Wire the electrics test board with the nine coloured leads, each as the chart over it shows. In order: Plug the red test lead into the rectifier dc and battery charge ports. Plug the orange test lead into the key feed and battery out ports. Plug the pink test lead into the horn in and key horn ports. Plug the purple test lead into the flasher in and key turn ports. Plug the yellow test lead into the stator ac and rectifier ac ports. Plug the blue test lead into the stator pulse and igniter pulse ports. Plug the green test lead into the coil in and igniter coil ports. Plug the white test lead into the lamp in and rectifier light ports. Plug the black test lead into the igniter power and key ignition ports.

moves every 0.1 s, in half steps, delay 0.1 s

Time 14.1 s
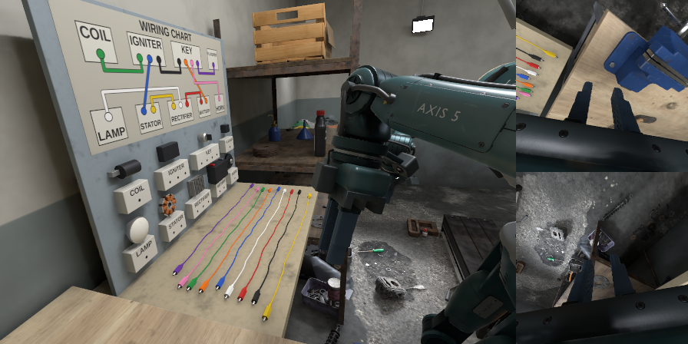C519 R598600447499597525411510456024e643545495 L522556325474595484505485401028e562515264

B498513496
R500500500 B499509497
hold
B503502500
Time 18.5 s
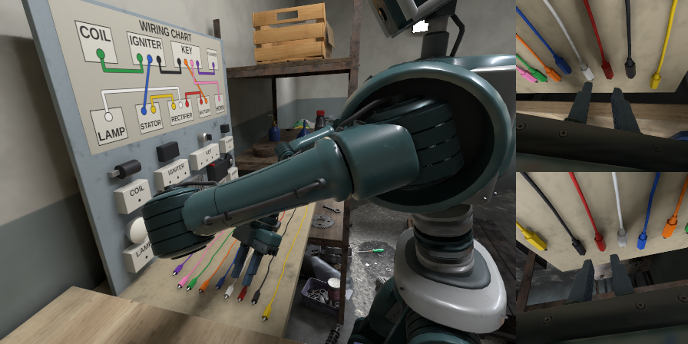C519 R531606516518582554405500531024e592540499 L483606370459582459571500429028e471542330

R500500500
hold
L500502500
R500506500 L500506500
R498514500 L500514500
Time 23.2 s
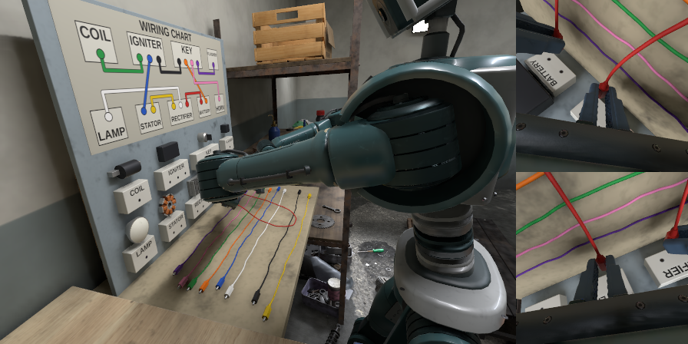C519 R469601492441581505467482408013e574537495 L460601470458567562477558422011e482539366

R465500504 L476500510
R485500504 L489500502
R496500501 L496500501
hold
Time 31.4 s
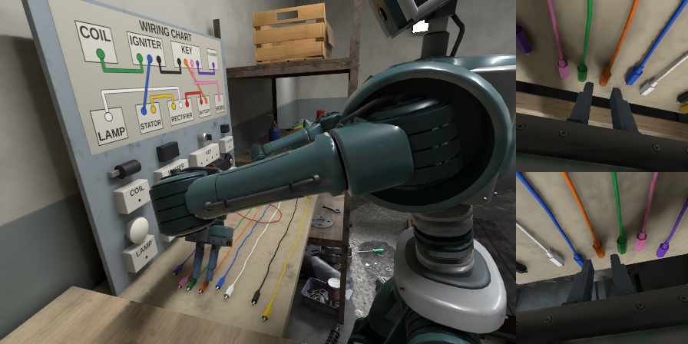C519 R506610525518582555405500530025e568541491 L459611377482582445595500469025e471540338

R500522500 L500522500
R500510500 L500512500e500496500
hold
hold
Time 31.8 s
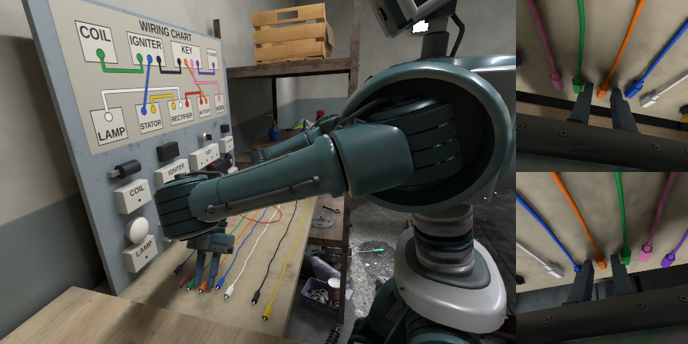C519 R506613525517582555405500530025e567542490 L459614377482582445595500469025e472541338

R500500500500500500475 L500498500500500500475
hold
hold
hold
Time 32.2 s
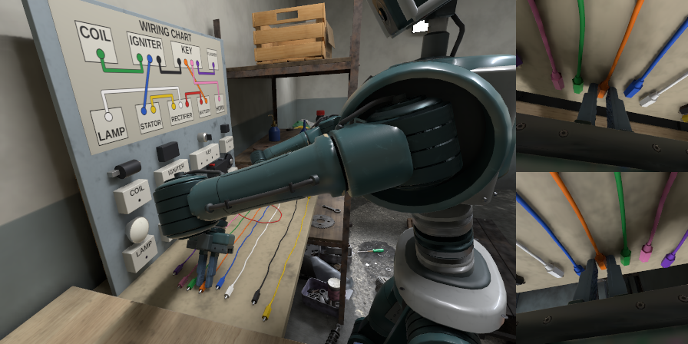C519 R506613525517582555405500530013e567542490 L459614377482582445595500469013e471540339

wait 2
R500490498 L500490502
R503478496 L504478503500502498500
R516464490500496502500 L516462501501506496500
R531456485500490502500 L533452497501510492500
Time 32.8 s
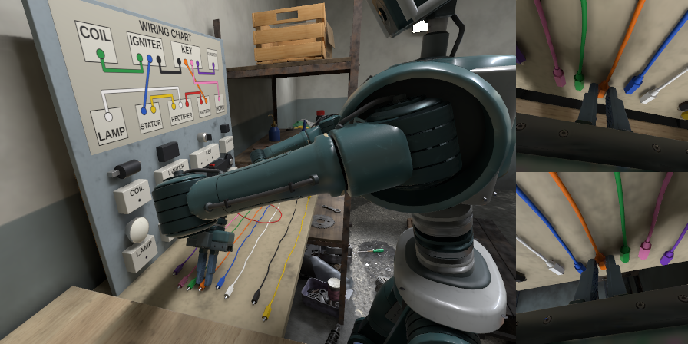C519 R507610525517582555405500530013e570540492 L460611378482582446595499468013e471538337

R552458480500484500500 L559456489503516484500
R569464477500480498500 L576466480504522478500
R580468473500476500500 L583474475502526476500e492478472
R584470469500474500500 L585476474502526476500e491468478
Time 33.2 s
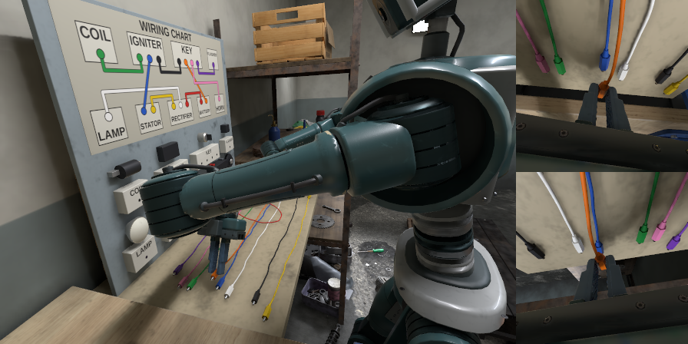C519 R519601520510582557401500517013e588534500 L473603375485585450589490455013e469535331

R588474470500472500500 L587474474502526476500e493470483
R588476470500472498500 L587474474502526476500e494470489
R586476470498474498500 L587476474502526476500e495474493
R578476470498476500500 L583476477504526476500
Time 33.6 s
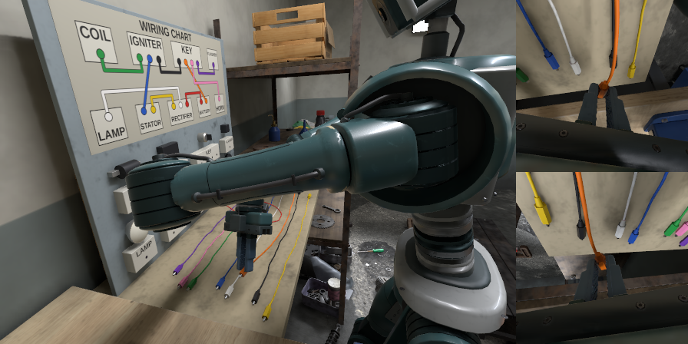C519 R537596513498582558400500497013e610528502 L491597370490588454575477438013e468528328

R563478472500474500500 L571474489505526481500
R545484475500474500500 L552474506507526485500
R513492480500474500500 L524474538507526493500e500480538
R482498485500472500500 L497472568512526500500e501456555
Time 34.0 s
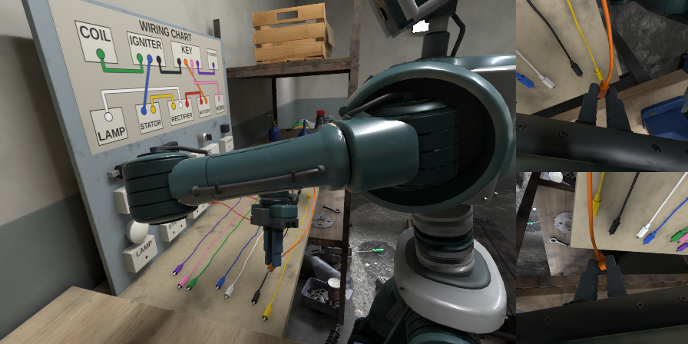C519 R549592508487582556402500478013e625524499 L505592369493591460558471424013e468526331

R451506488500470498500 L475472591515526507500e503454557
R429508488500470500500 L461472603518528511500e509462558
R419510489500468500500 L455472610520528513500
R417510488500468502500 L455470612520526513500
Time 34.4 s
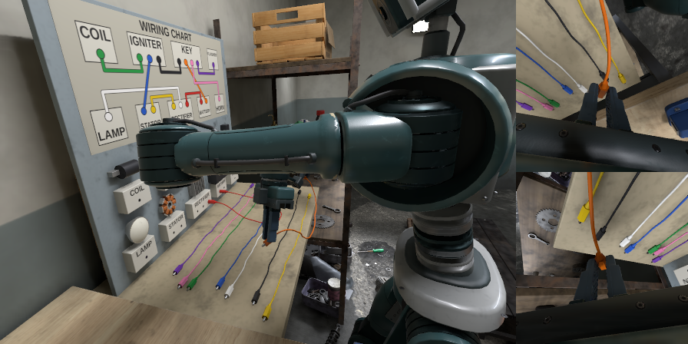C519 R538593505476582552409500458013e618526501 L499586388481594473543483411013e469518344

R417510488498468502500 L457470611520526513500
R419510489498468500500 L457470611520526513500
R419508489500466500500e449506504 L457470611520528515500
R416508490500466500500e445500503 L457470613520528515500
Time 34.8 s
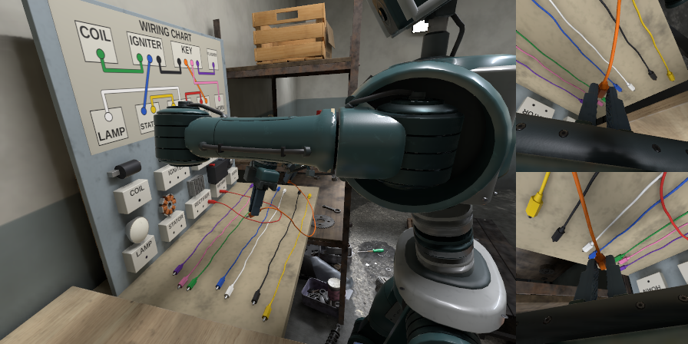C519 R523595503466582546420500440013e610528502 L491580409470595488529497404013e471515351

R416510492500468502500 L459470613520526513500
R416510492500468502500 L459470613520526513500
R416510492500468500500 L461472613522528514500
R414510494500466500500 L461470613522528514500
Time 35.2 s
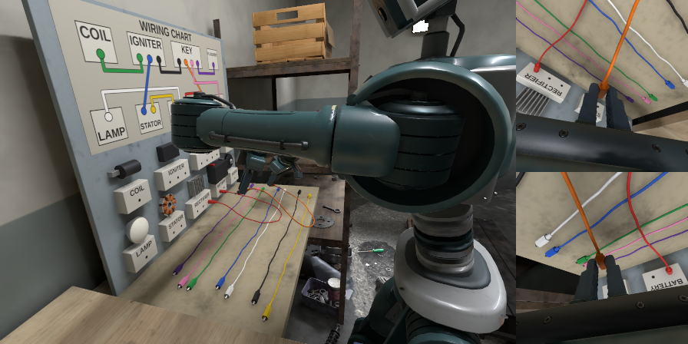C519 R505597501455582536437500422013e598529502 L482574433460591508509512401013e475513360

R414512496500466500500 L461470613520526513500
R415510498500468502500 L463472613520526513500
R412508504500472502500 L463472613520526513500
R414508508500476500500 L460472609520524511500
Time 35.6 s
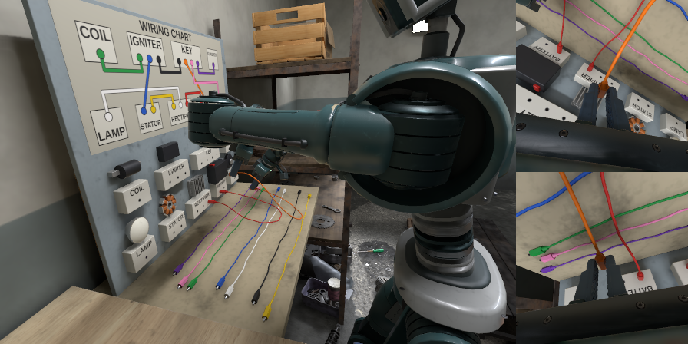C519 R486599500448582524458500409013e585530500 L474567457455584529488526404013e480513369

R421506511500484500500 L449478591517520509500e528510539
R437504512500492500500 L441488565511512506500e525506531
R458500509 L449496538505506505500
R476500508 L465498518504502503500
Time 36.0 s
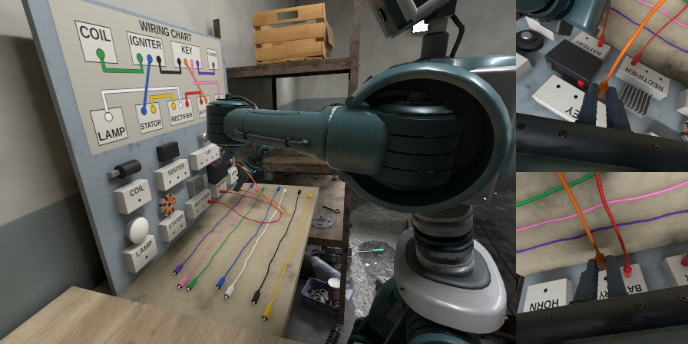C519 R470600503445582518469500405013e571532495 L463563476455578544473535410013e486515377

R491500505 L483500507
hold
R500500500
hold
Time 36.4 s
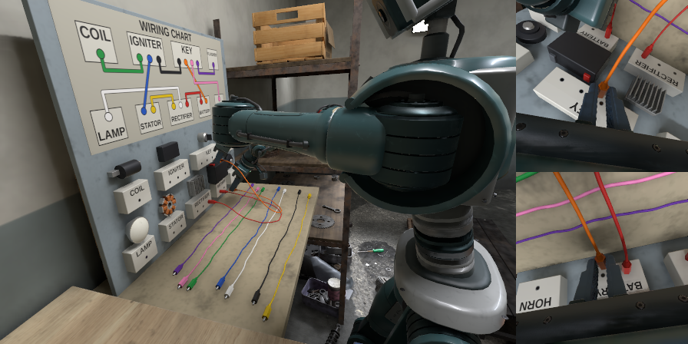C519 R466600503445582518469500405013e568533494 L459562479454576546471536411013e488516379

R500500502 L498502498
R497496508 L493500495
R492494511 L485498493
R488494512 L483496495
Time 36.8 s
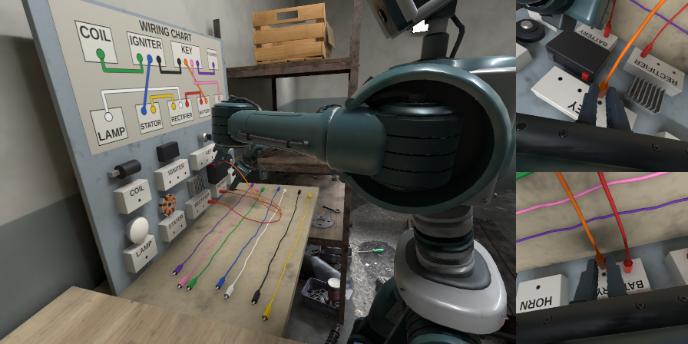C519 R466599505445582518469500405013e568533494 L458562478454576545471536411013e488516379

R486496510 L484498499
R485498508 L485500504
R483500505 L483500505
R479500507 L479500505
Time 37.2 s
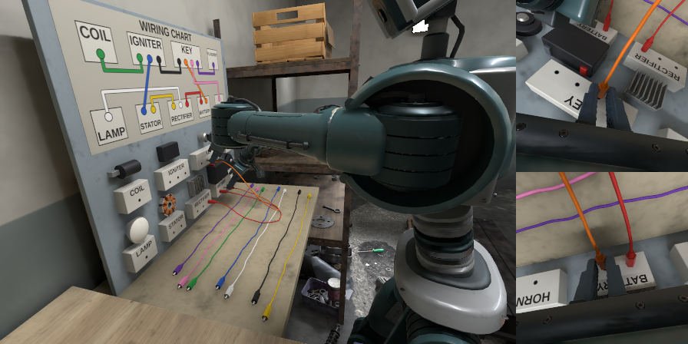C519 R463599506445582518469500405013e565533492 L454562478454576545471536411013e488516378

R476500508502500502500 L473502504500498502500
R472500510501500504500 L469502505
R468498511 L465502504501498504500
R470498511 L467502505
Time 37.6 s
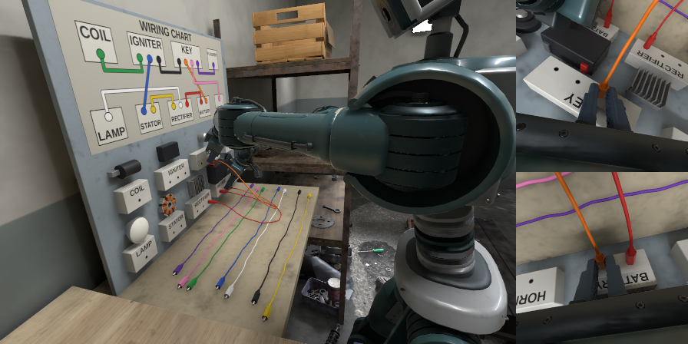C519 R460599507445582517470500405013e562534490 L452562479455577545471536411013e490518381

L473502502
hold
hold
R485498506 L482502501501498504500
R493500503503500505500 L492502501502498502500
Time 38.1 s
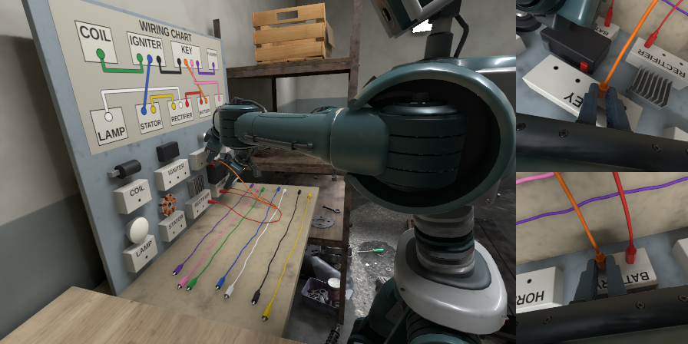C519 R460599507446583517469500405013e561534489 L452562479455577546471536411013e490518381

R500500502 L496500499
R502500500502500502500 L500500498
R502500500500500502500 L500500498500500500500
hold
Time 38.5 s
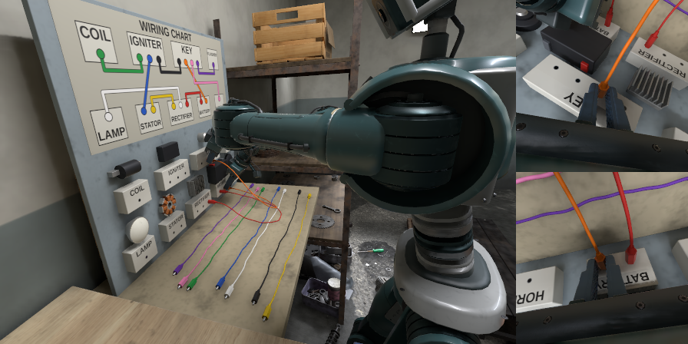C519 R460599507445582518469500405013e562533490 L452562479454576546471536411013e488517380

hold
R502500500500500500510 L500500498498498500510
R502500500500500500509 L500500498498498500509
hold
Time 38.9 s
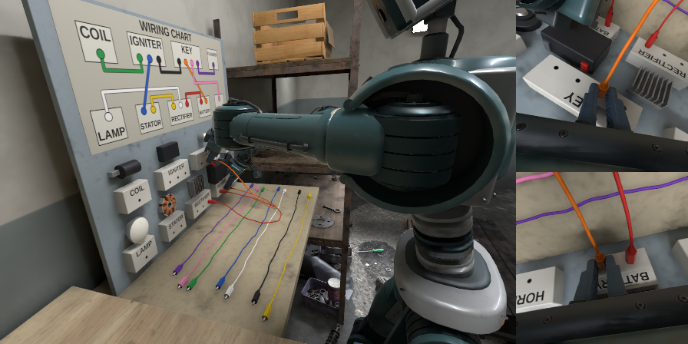C519 R460599507445582518469500405015e562533490 L451562479455577546471536411016e489517380

hold
R500498498 L502498500
R507490497 L507492495
R514482498500502500500 L510484486
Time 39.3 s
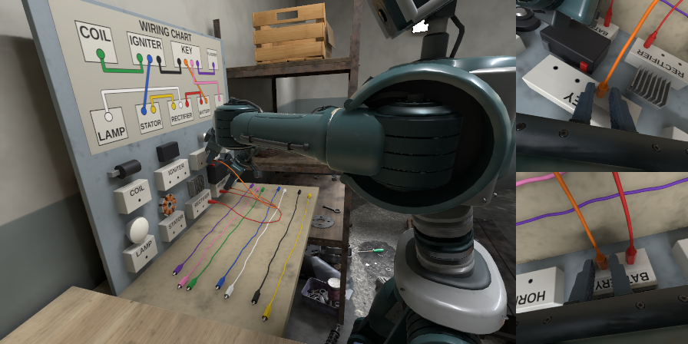C519 R461598507445582518469500405022e563533491 L452561478455577545472536411022e489517379

R524474500500510500500 L512482463498490500500
R532472503500520500500 L511490443496480499500e471474467
R533480509500528500500 L505512430492472497500e474480463
R530494515500534500500 L497528422491466494500
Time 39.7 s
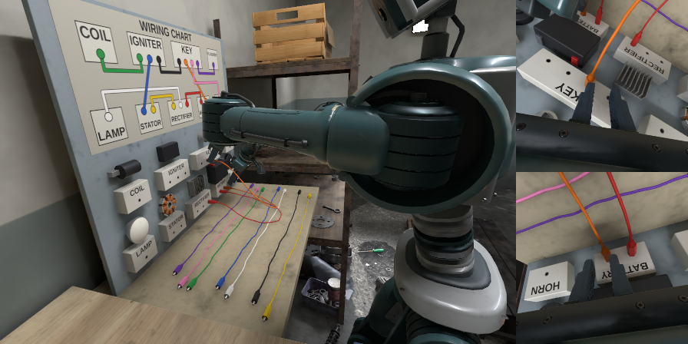C519 R466593507447581523460500408022e567530494 L455559470451578539480534408022e484514374

R525502518500536500500 L493540422491462494500
R523502518500538498500 L491540421491462494500
R525502518500538498500 L493540422489462494500
R523502518500536500500 L493538422489462494500e489504482
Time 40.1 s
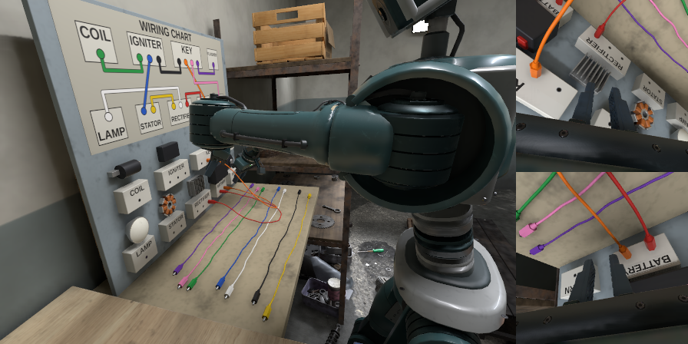C519 R472593511455582536437500422022e569529495 L453567453446582520507528404022e480514368

R525504518500536500500e494500497 L492536424490464496500
R525504518500538500500e490496496 L491536421490462496500
R523504518500538500500 L491536419491462494500
R523506518500536498500 L491538419489462494500
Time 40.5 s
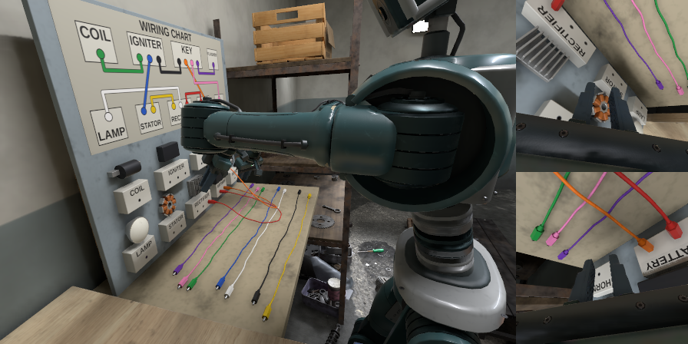C519 R477594515466582547419499442022e568529494 L452575436446584499534521408022e477515364

R525502520500536498500 L491534421491462494500
R525504518500536500500 L493534422491462494500
R523504518502538500500 L491532421490462496500
R523504520500536500500 L491530421490464496500
